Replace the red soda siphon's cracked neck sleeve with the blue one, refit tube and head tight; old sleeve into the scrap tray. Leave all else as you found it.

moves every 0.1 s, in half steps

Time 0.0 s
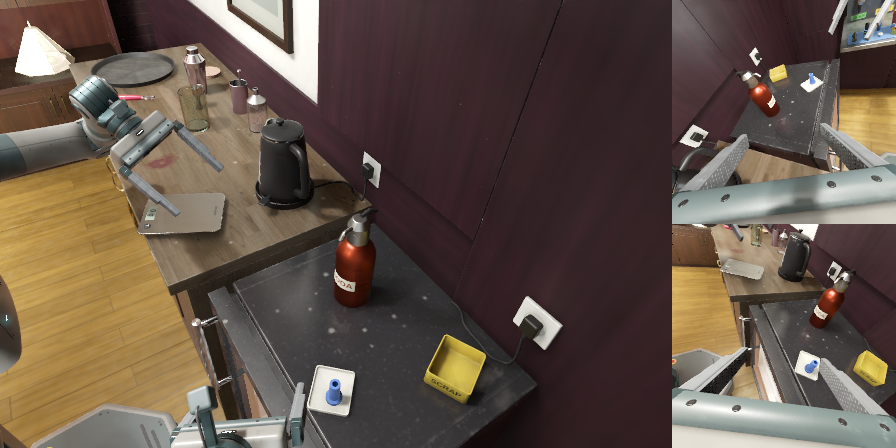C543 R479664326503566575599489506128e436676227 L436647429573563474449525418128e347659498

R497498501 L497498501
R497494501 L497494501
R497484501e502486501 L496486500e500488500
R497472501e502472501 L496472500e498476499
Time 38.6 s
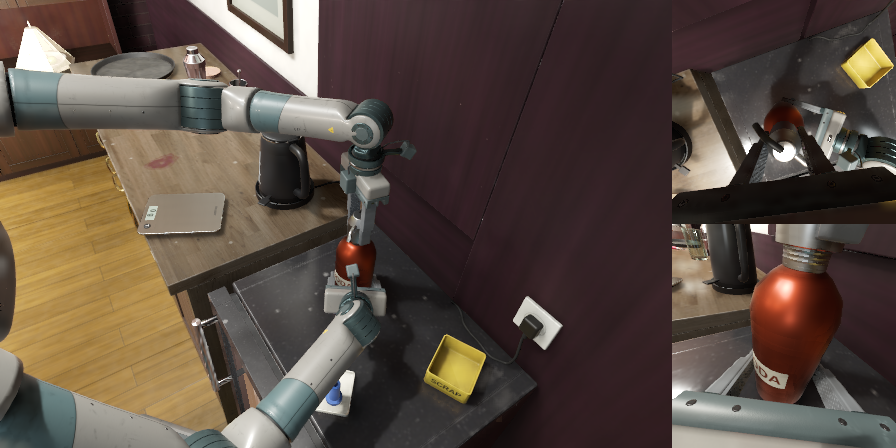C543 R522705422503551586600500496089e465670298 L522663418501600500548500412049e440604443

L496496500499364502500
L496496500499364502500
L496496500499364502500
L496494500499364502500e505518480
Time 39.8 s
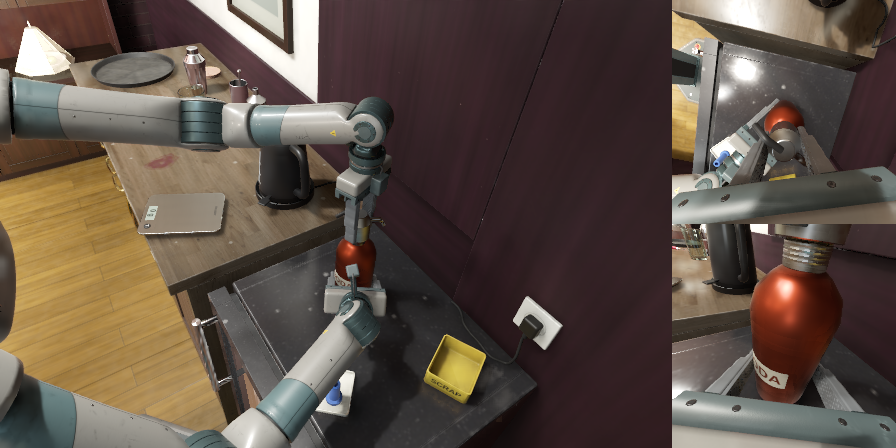C543 R522705421503551586600500496089e465670298 L522662417500600500559500581049e440612438

hold
L496494500
L497476498
L497456498
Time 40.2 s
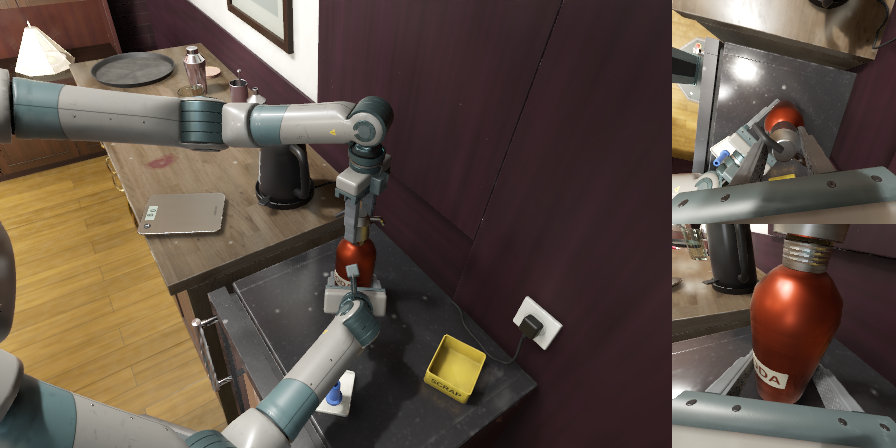C543 R522705421503551586600500496089e465670298 L522662418500600500558500581049e440611439

L494434499500504500500
L488426498500508500500
L473438494500520500500
L459462488500532500500
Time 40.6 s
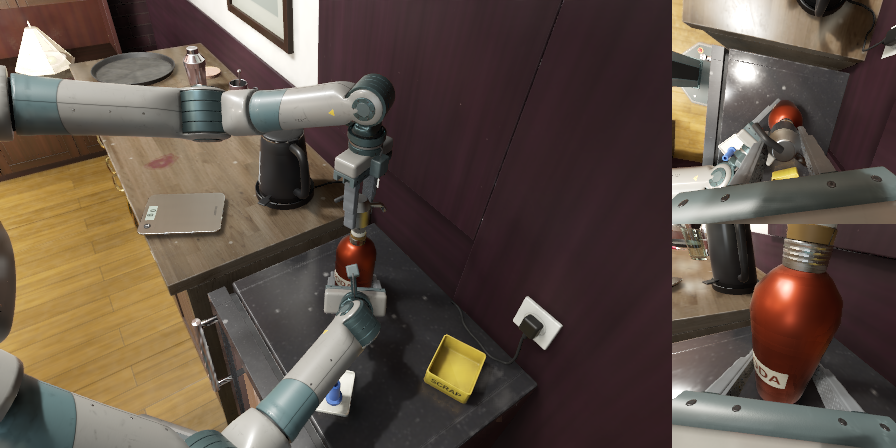C543 R522705421503551586600500496089e465670298 L521652417500600500561500579049e441607440

L447480484500542500500e479494541
L441492482500546500500e475484552
L439496481499548502500e473468559
L437498480499548502500e474462557
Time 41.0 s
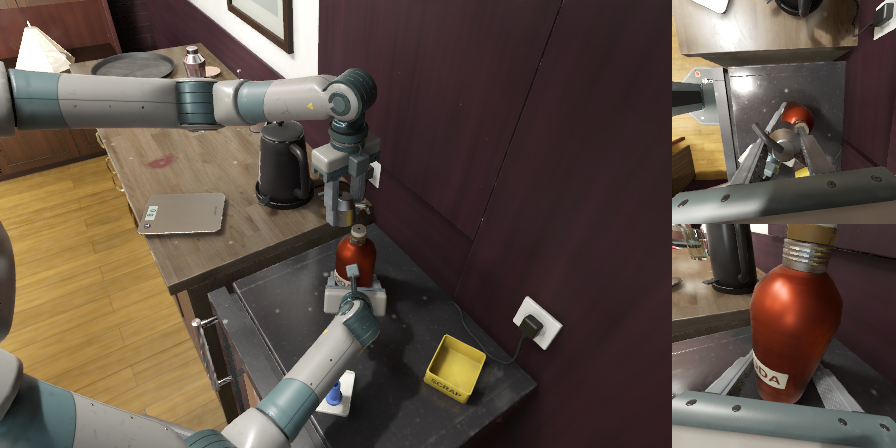C543 R522705421503551586600500496089e465670298 L513649414501600501578499562049e437605449

L437498480499548502500e476454553
L439498481499548502500e477452549
L438498483499548502500e478458543
L441500482499548502500e478460538
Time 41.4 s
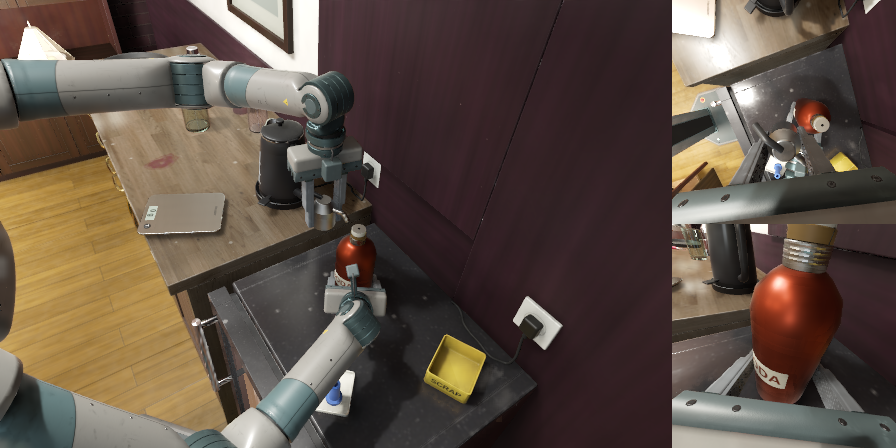C543 R522705421503551586600500496089e465670298 L501649411501600501594499534049e432597458

L443504483497548501500e479476532
L445510483497548501500e481492526
L449518485499548502500
L453524485499548502500
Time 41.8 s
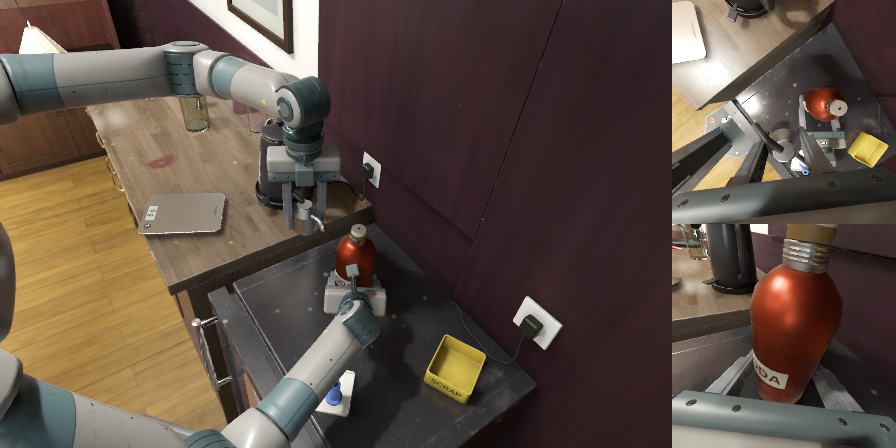C543 R522705421503551586600500496089e465670298 L492650408500600500600500506049e428595464

L459532488500548500500
L465542489500548500500
L473552491500548500500
L479562493499548502500
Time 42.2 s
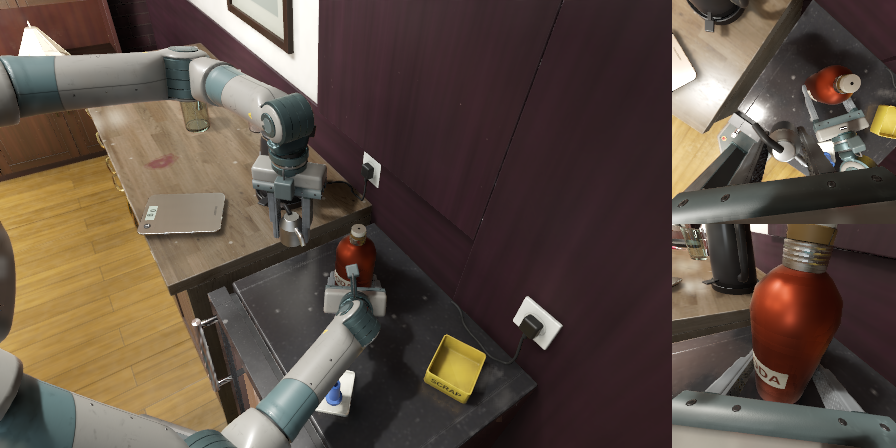C543 R522705421503551586600500496089e465670298 L486658406500600500597500477049e426599466

L484574496500548500500
L489580496500548500500
L489586499500548500500
L492586498498548499500
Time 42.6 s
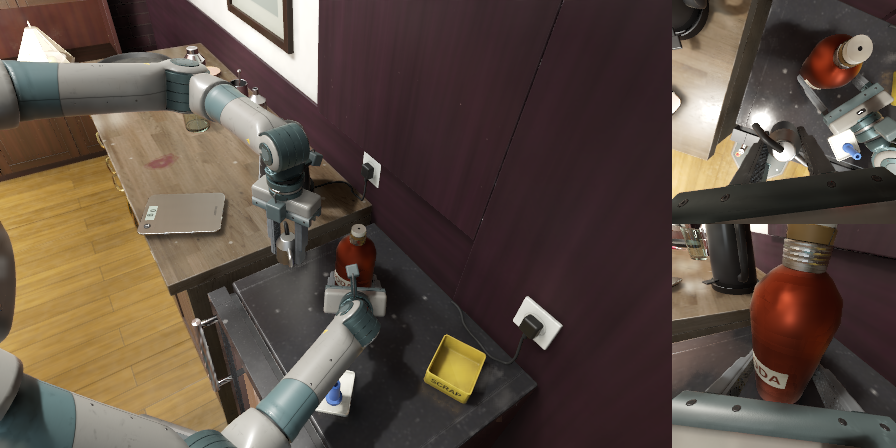C543 R522705421503551586600500496089e465670298 L484671406499600500586501450049e424605465

L492586498498548499500
L492586498499548497500
L490586497501548498500
L490586497501548498500
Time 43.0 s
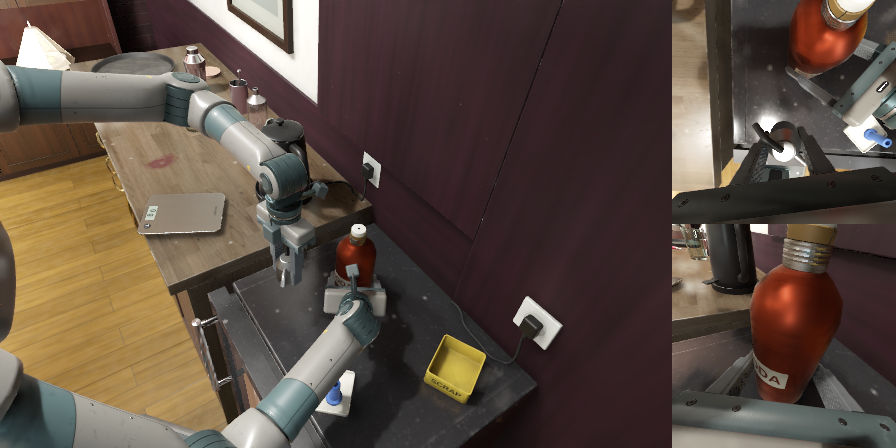C543 R522705421503551586600500496089e465670298 L483687405500600500568500427049e422613464

L492584498500546500500
L492578498500542500500
L494562499498534499500
L494544499499526497500
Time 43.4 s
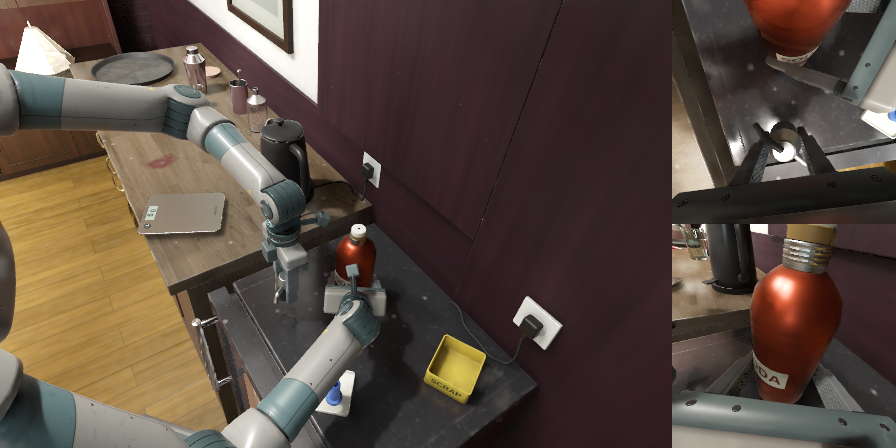C543 R522705421503551586600500496089e465670298 L482701405499600500547500412049e421619462

L496524500501516498500
hold
hold
hold
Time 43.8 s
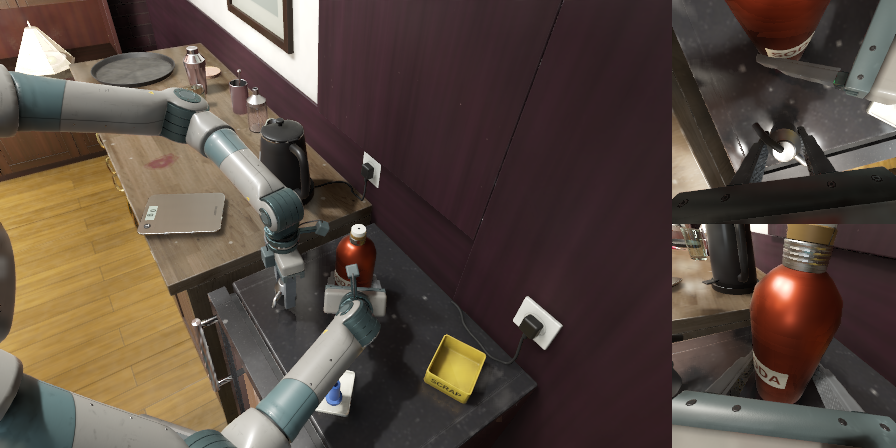C543 R522705421503551586600500496089e465670298 L482704405500600500541500409049e421620462

hold
hold
L501496498
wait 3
L498498499
hold
hold
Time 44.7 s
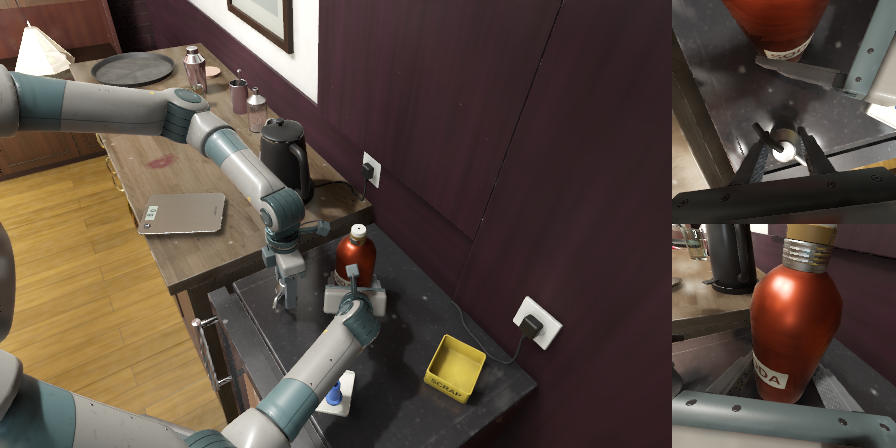C543 R522705422503551586600500496089e465670298 L483704405500600500541500409049e421620461

L498514499
L498530499
L496542500
L497544501
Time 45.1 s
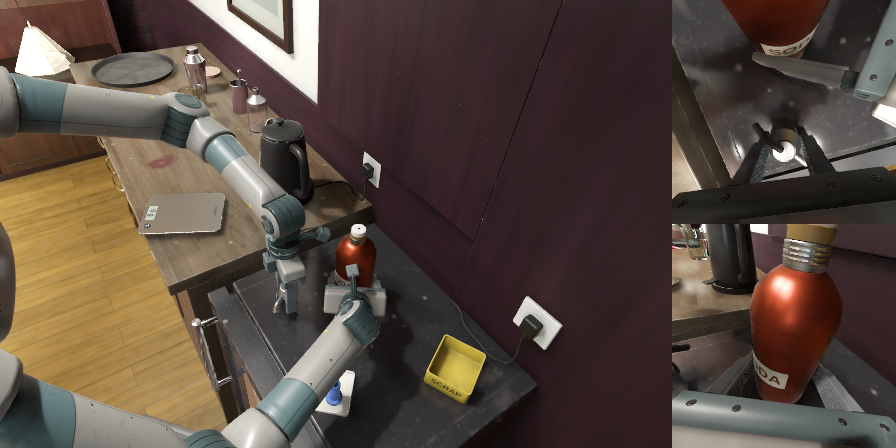C543 R522705422503551586600500496089e465670298 L482710405500600500541500409049e421622460

L496536500
L498526499
L498514499
hold
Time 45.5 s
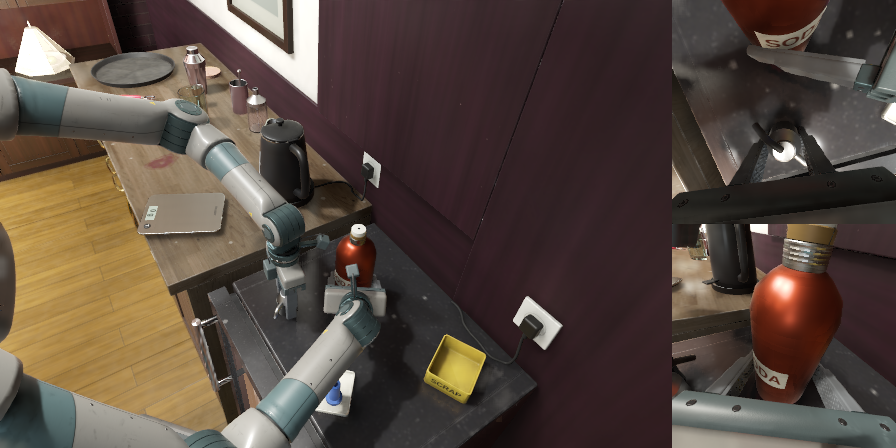C543 R522705422503551586600500496089e465670298 L482714405500600500541500409049e421625459

hold
L497498501
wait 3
L498498499498500499524
hold
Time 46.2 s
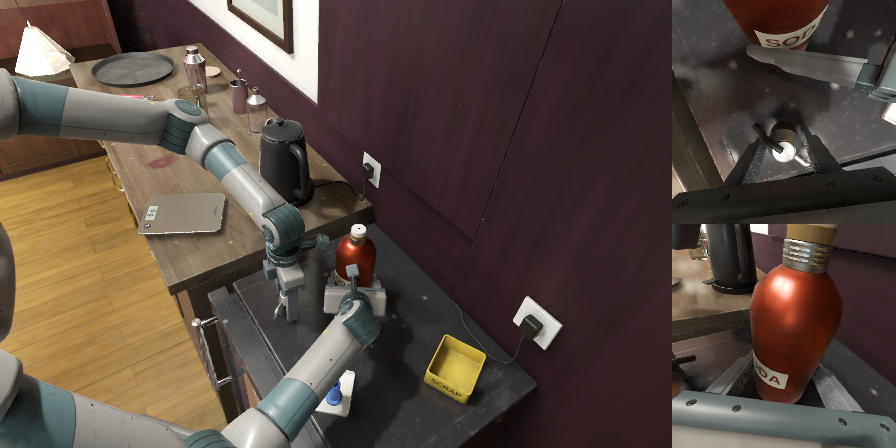C543 R522705422503551586600500496089e465670298 L483714405500600500541500409072e420626459

L497498501500500500500
hold
L498494499
L498478499
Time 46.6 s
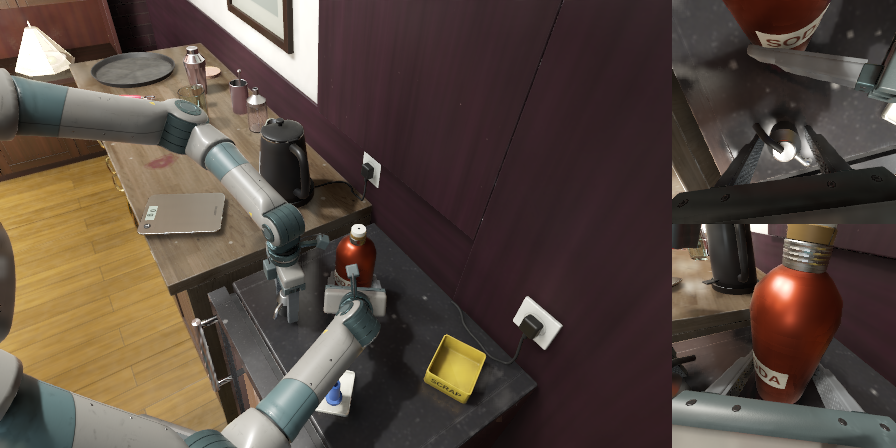C543 R522705422503551586600500496089e465670298 L482714405500600500541500409073e420626459

L498454499e508470509
L497420501
L499392502
L502374504501504491500
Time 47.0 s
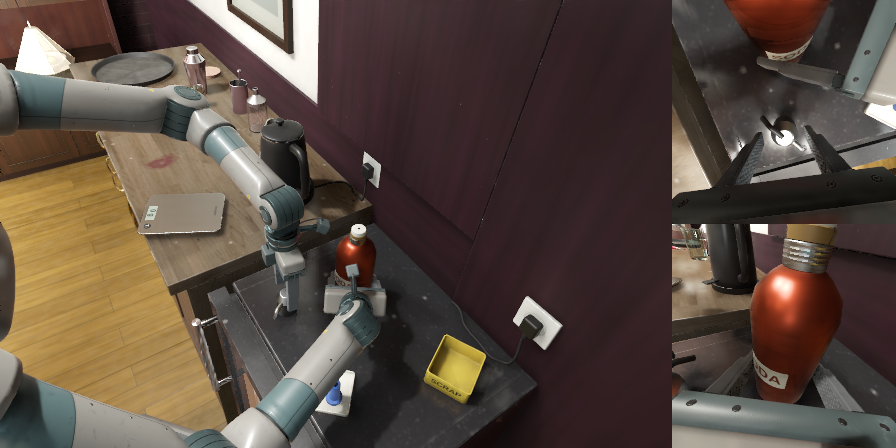C543 R522705422503551586600500496089e465670298 L483700405501600500541500409073e421619462

L508368507503508483500
L514374512505514471500
L519380515506518465500
L522388517508520461500
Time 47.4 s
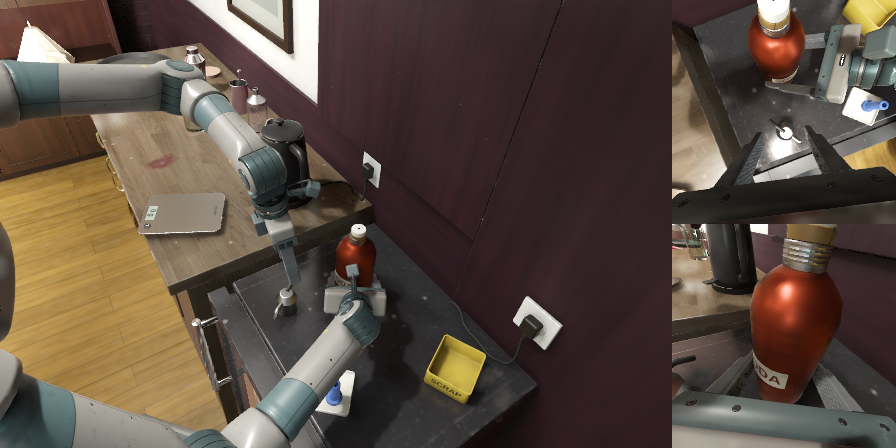C543 R522705422503551586600500496089e465670298 L485681407515599502534497406073e419608469

L525394517509522459500
L531402518508522458500
L537412519508522458500e467462537
L544422520508520458500
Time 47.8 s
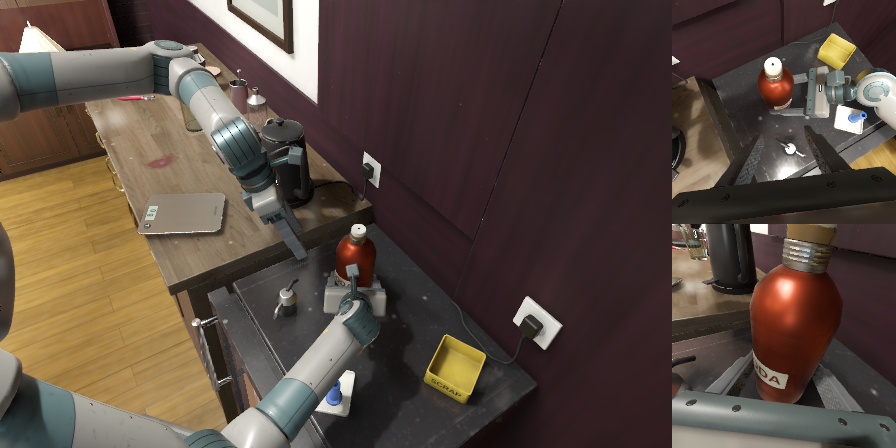C543 R522705422503551586600500496089e465670298 L491662410542591503519494402073e414600476

L547430522509520457500
L553440524509520457500
L555446525509520457500
L560454525508520458500
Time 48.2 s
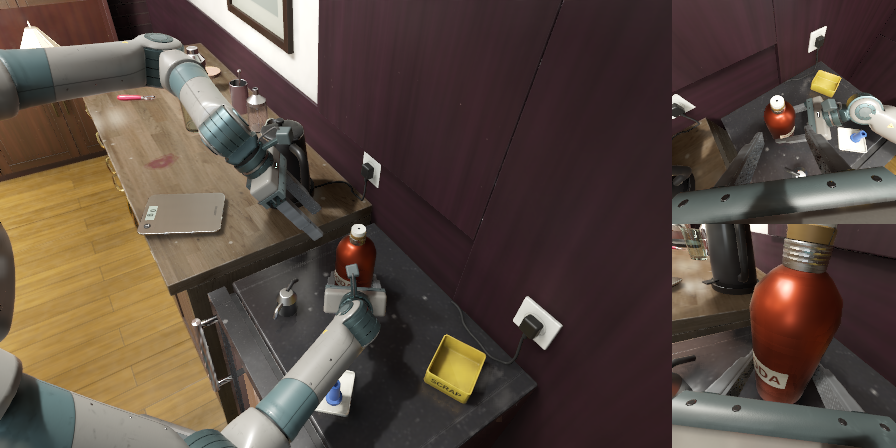C543 R522705422503551586600500496089e465670298 L500653414562579501508496400073e408598481

L556460523508520461500e466514520
L547470518507516467500e473512515
L533478514505512475500
L518488508
